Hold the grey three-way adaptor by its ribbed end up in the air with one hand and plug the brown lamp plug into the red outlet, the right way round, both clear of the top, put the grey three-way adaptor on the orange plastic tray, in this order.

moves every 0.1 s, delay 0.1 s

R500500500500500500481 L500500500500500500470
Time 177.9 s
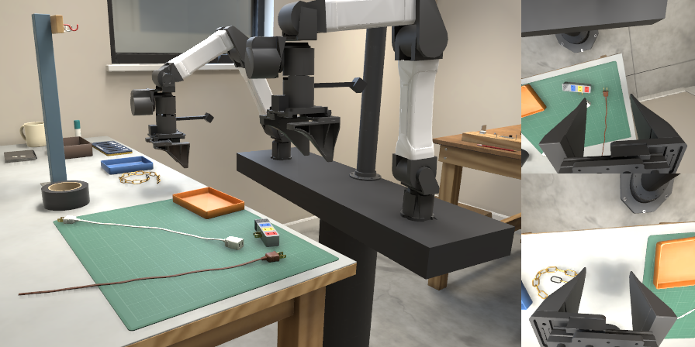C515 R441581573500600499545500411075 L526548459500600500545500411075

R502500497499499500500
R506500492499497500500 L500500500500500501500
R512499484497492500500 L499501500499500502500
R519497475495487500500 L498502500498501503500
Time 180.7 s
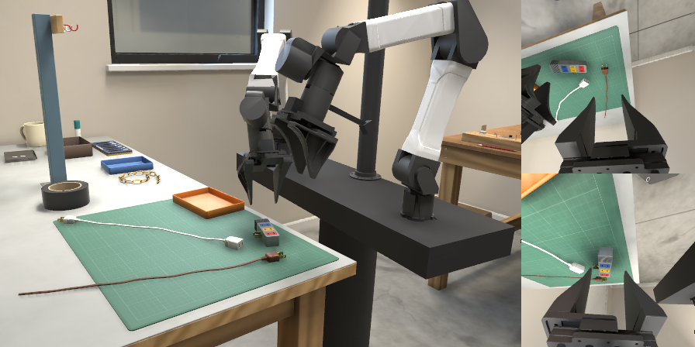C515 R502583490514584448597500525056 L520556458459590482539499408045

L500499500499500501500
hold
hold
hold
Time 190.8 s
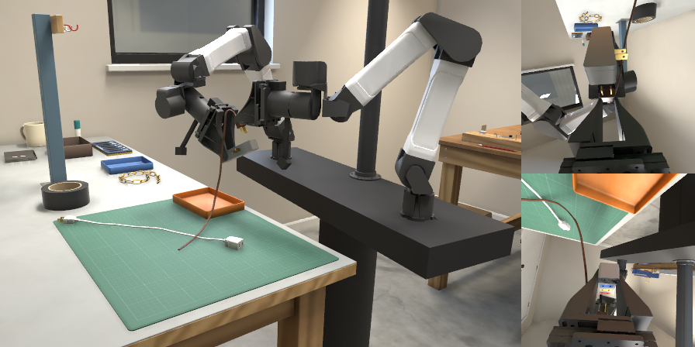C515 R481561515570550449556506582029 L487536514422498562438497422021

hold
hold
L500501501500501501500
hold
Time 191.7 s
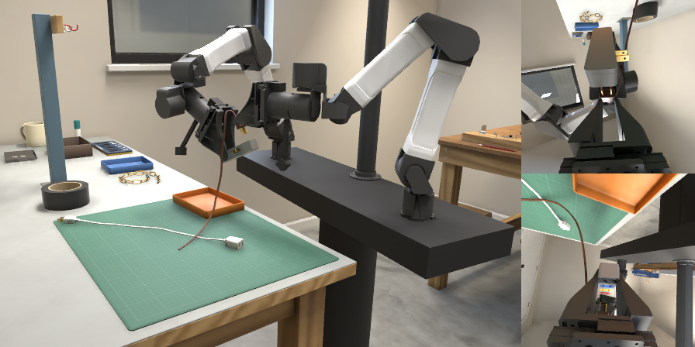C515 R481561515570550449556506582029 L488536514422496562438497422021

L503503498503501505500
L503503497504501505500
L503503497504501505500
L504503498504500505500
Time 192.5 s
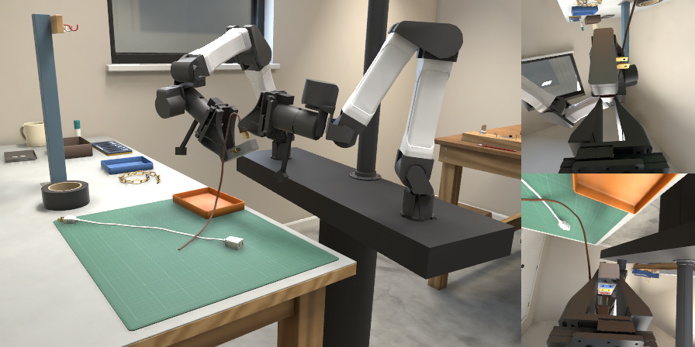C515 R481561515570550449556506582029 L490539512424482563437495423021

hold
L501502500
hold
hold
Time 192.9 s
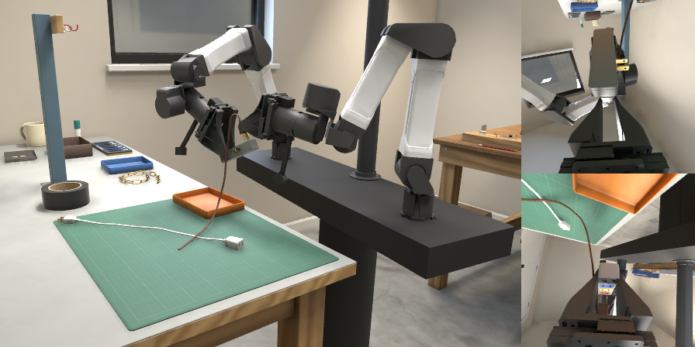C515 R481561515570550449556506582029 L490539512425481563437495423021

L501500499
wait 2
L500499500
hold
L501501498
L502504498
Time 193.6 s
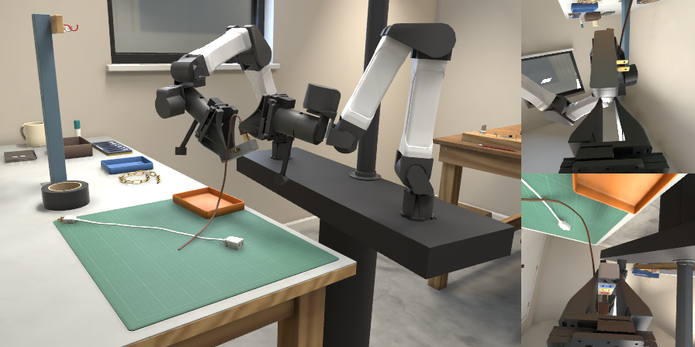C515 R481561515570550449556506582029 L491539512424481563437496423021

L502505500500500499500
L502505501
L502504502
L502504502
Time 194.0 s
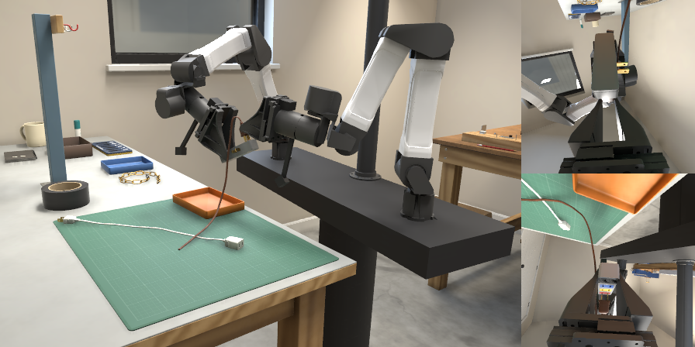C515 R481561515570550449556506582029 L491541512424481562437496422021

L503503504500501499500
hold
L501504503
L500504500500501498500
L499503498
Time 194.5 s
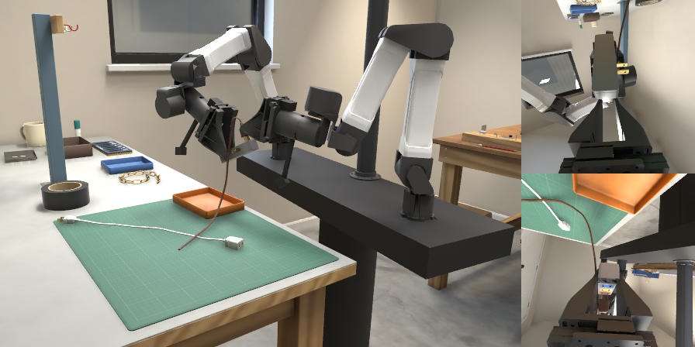C515 R481561515570550449556505582029 L491541512424481562438496422021

L499502498
L498501496
L498502496
L500506499500500497500
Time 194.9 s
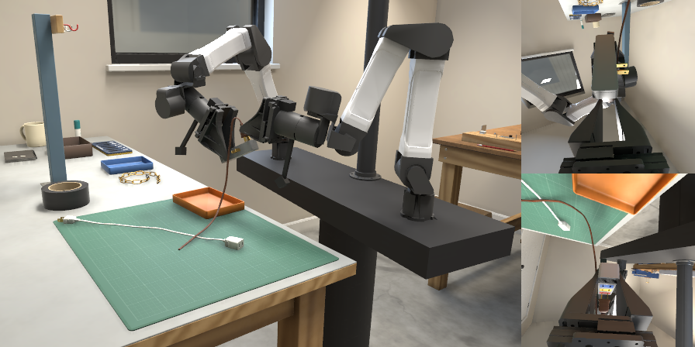C515 R481561515570550449556505582029 L491541511425482563436497423021

L501510501499499496500
L501511502
L501511500
hold
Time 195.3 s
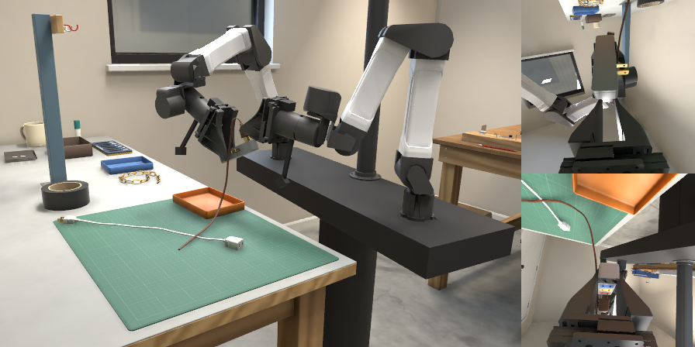C515 R481561515570550449556505582029 L491541512425482563436496423021

hold
R500489496495501496500 L503524499499500490500
R500481494491502493500 L506537498498500485500
R500473492489503490500 L510549500497501481500
R501466491486504488500 L514562500496501475500
R500457490483505487500 L518574499495501470500
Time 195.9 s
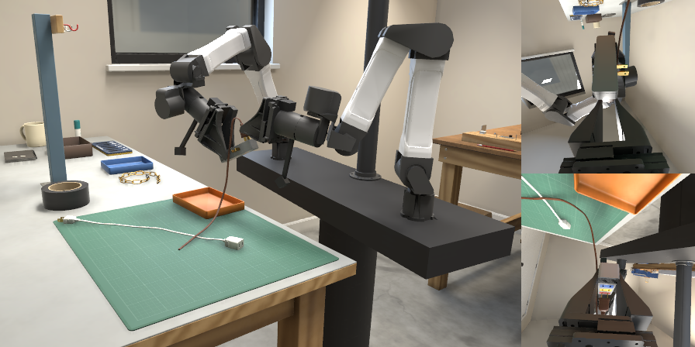C515 R481561515571547448556506583029 L491542512425482564436496423021

R500451488482506486500 L522584498495500465500
R501451487483506487500 L523584499496501465500
hold
hold
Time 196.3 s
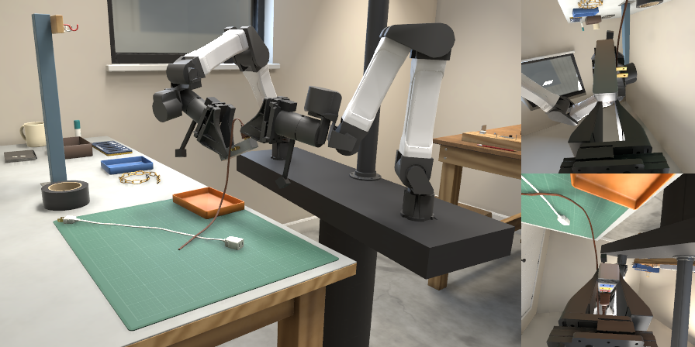C515 R481559516572543446557506582029 L492543512424484563436495423021

R501455487 L521581499496501465500
R501462488486504491500 L517569500497501470500
R501470489488503492500 L512555500497501477500
R501477491491503494500 L507541500498501483500
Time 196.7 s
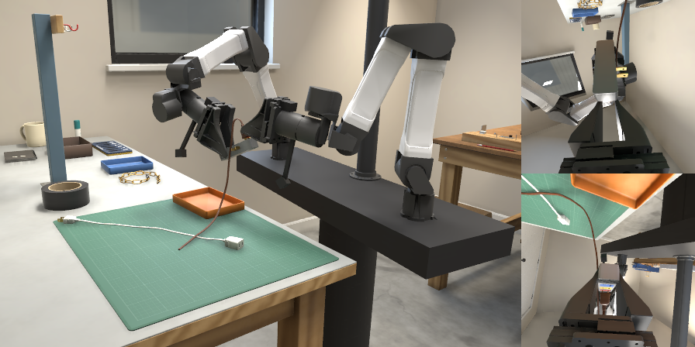C515 R481560516573543447557506582029 L492542512424483563437494423021

R501484493493502495500 L503527500498501489500
R502491494495501496500 L502515500499501494500
R502495495497501497500 L501505501500500498500
R501496496498501497500 L500504501500500499500
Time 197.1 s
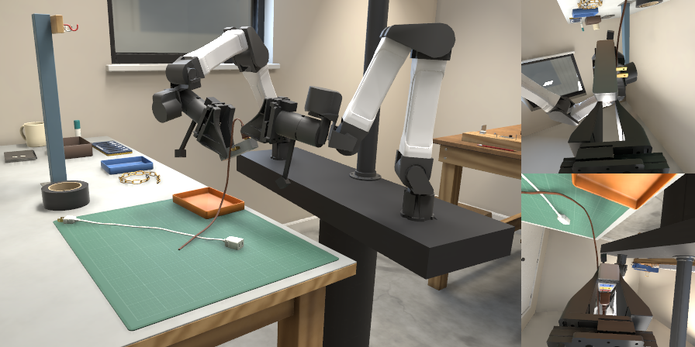C515 R481560515573543447556506583029 L492542512425482563437493423021

L500504499
L501503500
hold
hold
L501503500499500499515
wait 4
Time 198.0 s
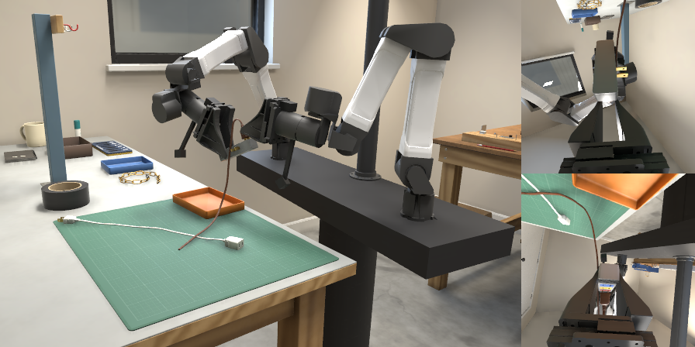C515 R481560516573543447556506582029 L491542512424483563437493423021

hold
hold
hold
L501503500499500498539
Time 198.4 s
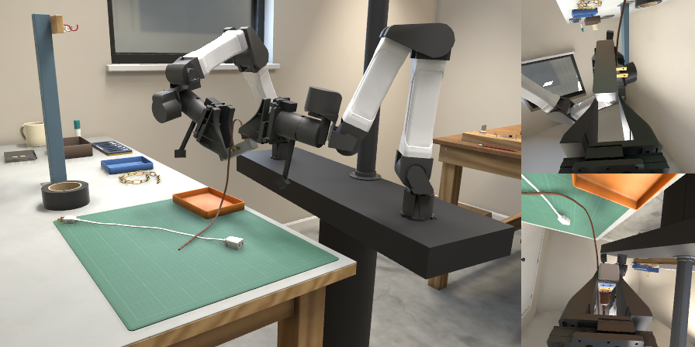C515 R481560515573543447556506582029 L491542512424483563437493423036

L503503500496500496500
L505502500492500495500
L507500498488499494500
L509499498485499493500
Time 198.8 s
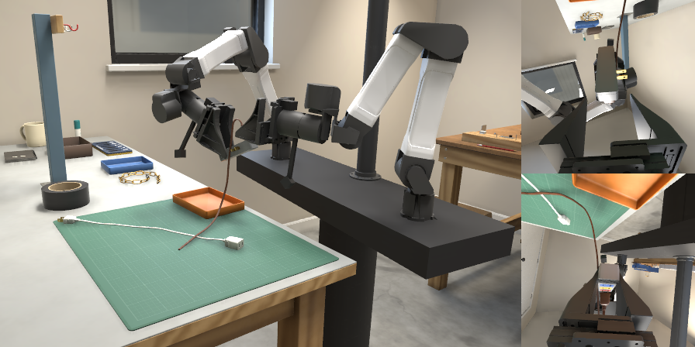C515 R481560516573543447556506582029 L493543512423495564437490423075

L511498498484499492500
R501496497 L511498497484499492500
L511498497484499493500
L510498497486499494500
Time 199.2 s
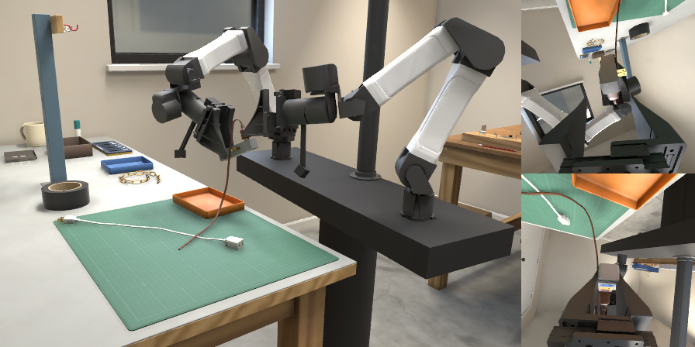C515 R481560516573543447556506582029 L498544511423518561436481425075

L507497498489499495500
L504497498483502502500
L502498499469509513500
L501498499457515520500
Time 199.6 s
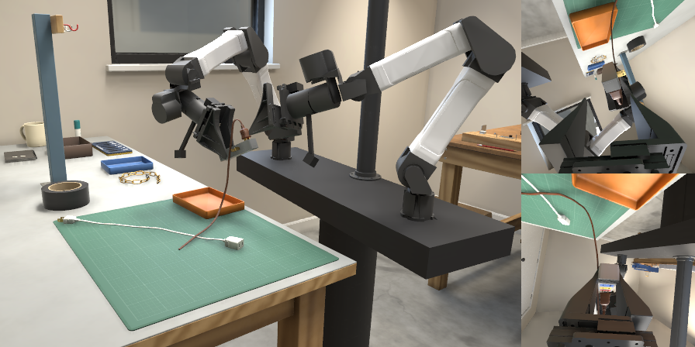C515 R481560516573543447556506582029 L500544510425532558434460436075

L500499499452518523500
L499498499452520523500
L500498499453523522500
L497499502461520518500
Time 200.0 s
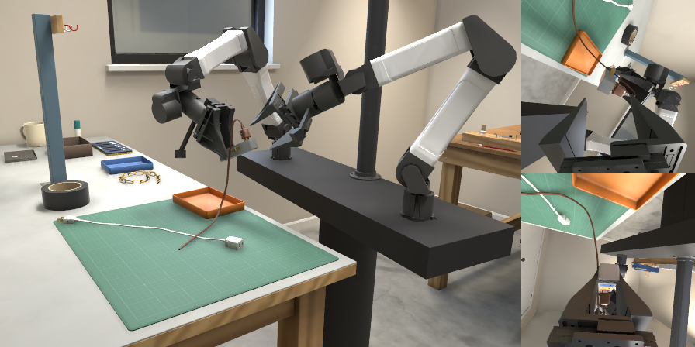C515 R481560516573543447556506582029 L500544509428546552445417497075

L492502505476513512500
L488505509487508508500
L486506510491506507500
L487506509492506506500
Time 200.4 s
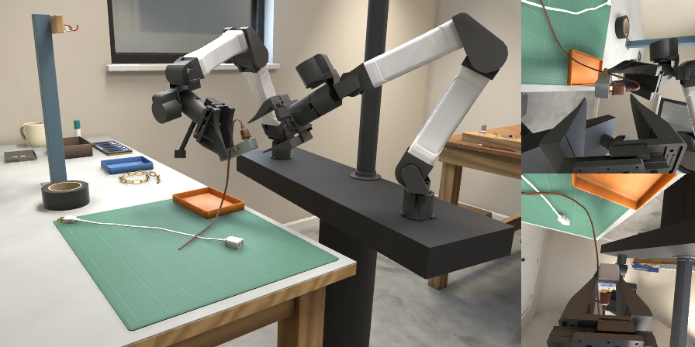C515 R481560516573543447556506582029 L496546512429549551459413526075

L492506505495504504500
L496505503497502502500
L498503502
hold
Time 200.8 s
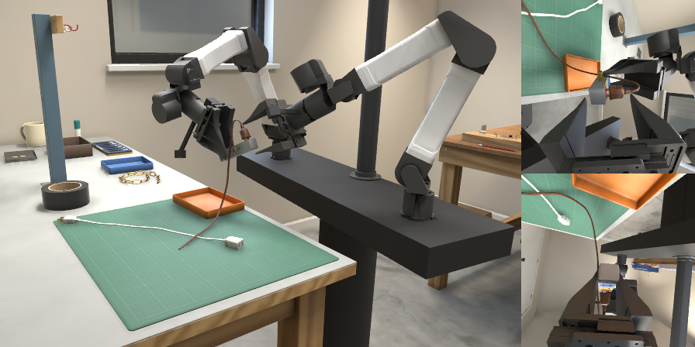C515 R481560516573543447556506582029 L494547514429548551463413531075

hold
hold
L498502501500500501500
L497502502501500502500
L496503503503501503500
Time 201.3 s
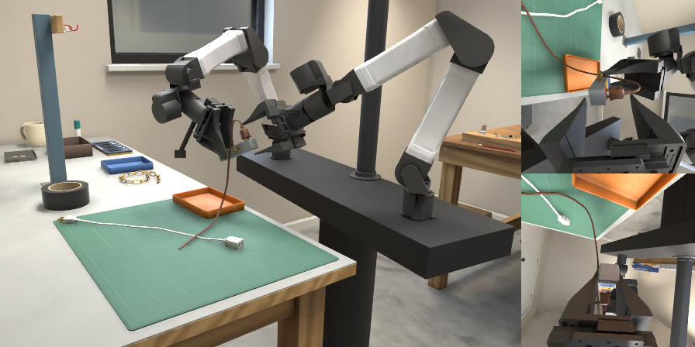C515 R481560516573543447556506582029 L493547514428547551464412531075

L496504503504501504500
L496505503503501503500
L497504502502500502500
L498502501
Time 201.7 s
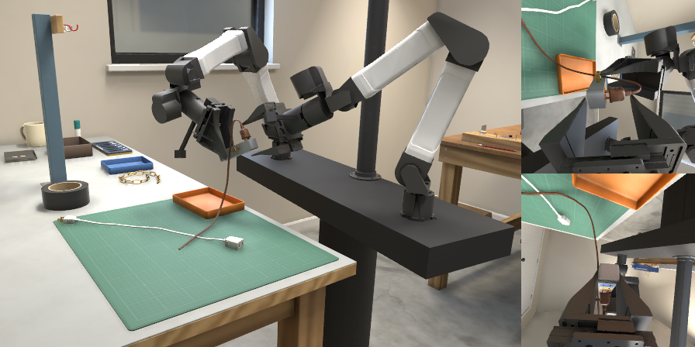C515 R481560516573543447556506582029 L491548516427542554469409528075

hold
L500502500501500500500
L500503500501500500462
hold
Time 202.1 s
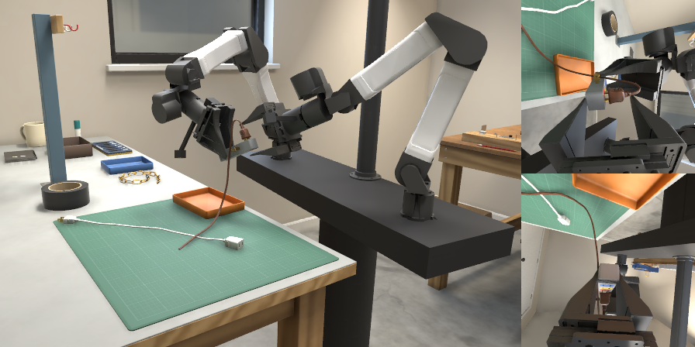C515 R481560516573543447556506582029 L491548515426540554470409527068

hold
hold
hold
hold
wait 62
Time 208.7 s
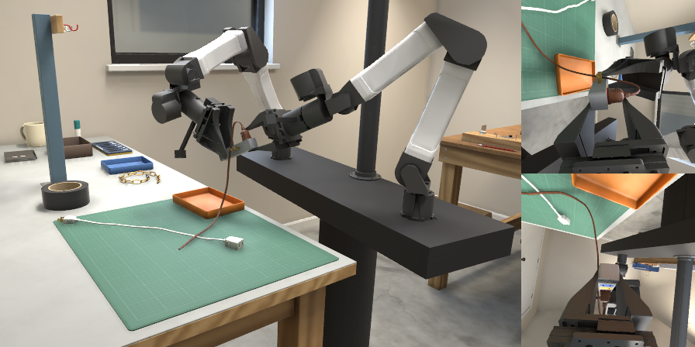C515 R481560516573543447556506582029 L491549515426541554469409527047

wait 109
L500500500500500500513
hold
hold
hold
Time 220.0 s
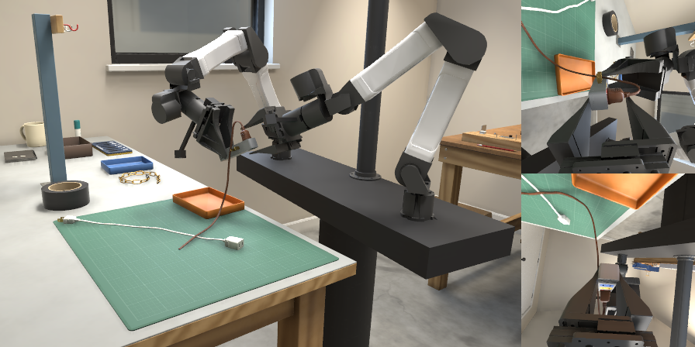C515 R481560516573543447556506582029 L491549515426541554469409527060

L500500500500500500515
L503498498
L508496495
L518491493
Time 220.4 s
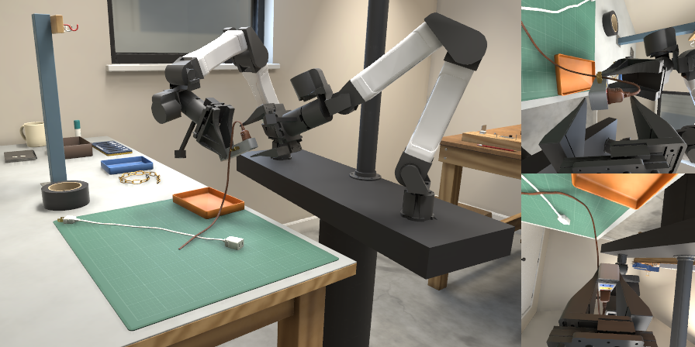C515 R481560516573543447556506582029 L492548515426541554469409527075

L527487490
R499499499499501499500 L535483486
R496504502501503501500 L539481485
R490514508506505504500 L536481486
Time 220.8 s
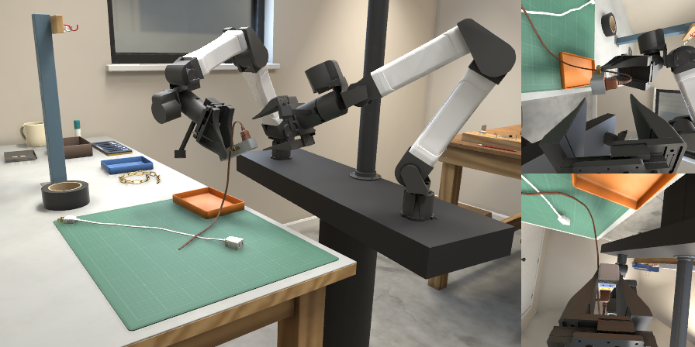C515 R480560516572543446557506582029 L503541511426540554470408526075

R483521515509507506500 L530485489
R478523520511509508500 L521489492
R476524522511510510500 L514490495
R475526521511510511500
